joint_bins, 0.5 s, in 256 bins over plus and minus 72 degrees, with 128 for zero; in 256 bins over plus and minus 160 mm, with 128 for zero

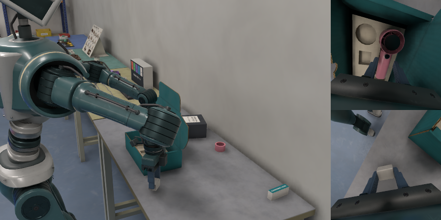R joints 71 57 -107 118 -116 67 -60, 341 -236 39, -1 -1 -100, 79 61 -1, 41. L joints 69 10 -94 80 63 -74 -27, 480 -19 61, 15 -5 -99, 97 -18 16, 41. Torso joints 465. Base. Camera -158 -1112 706, 49 79 -36, 85 -53 -1

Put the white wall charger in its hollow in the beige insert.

144 113 135 131 145 143 112 87 135 141 134 144 135 120 128 95 128 128 128 128
